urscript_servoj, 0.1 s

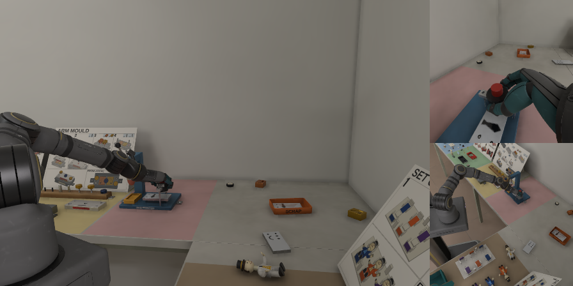R joints -65 77 -59 83 14 14 125, 644 166 82, 65 27 -71, 38 -92 -1, 38, tips 14 14 105, 18 64 105, 4 64 105. Torso joints 582. Base. Camera -161 -530 443, 85 49 -19, 49 -87 -2
servoj([-1.1417, 1.3470, -1.0315, 1.4524, 0.2418, 0.2486, 2.1736])
rq_move(136)
set_thumb([0.014, 0.014, 0.105])
set_index([0.018, 0.064, 0.105])
set_middle([0.004, 0.064, 0.105])
set_torso([0.582])
set_base([0.000, 0.000, 0.0000])

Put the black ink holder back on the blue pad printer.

servoj([-1.1399, 1.3539, -1.0297, 1.4478, 0.2438, 0.2489, 2.1765])
rq_move(182)
set_thumb([0.015, 0.031, 0.101])
set_index([0.017, 0.054, 0.103])
set_middle([0.003, 0.058, 0.103])
